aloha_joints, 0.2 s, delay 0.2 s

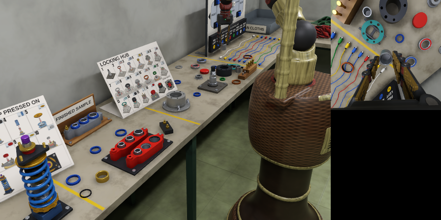R joints 28 56 10 49 1 64 5, 747 -367 159, 1 2 -100, 55 84 2, 38. Torso joints 258. Base. Camera -621 1229 799, 69 -54 -48, -64 -77 -5
[0.481, 0.984, 0.173, 0.863, 0.023, 1.118, 0.087, 0.29, 0.258, 0.000, 0.000, 0.000]

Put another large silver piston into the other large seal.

[0.398, 0.764, 0.259, 1.087, 0.014, 1.034, 0.239, 0.22, 0.258, 0.000, 0.000, 0.000]
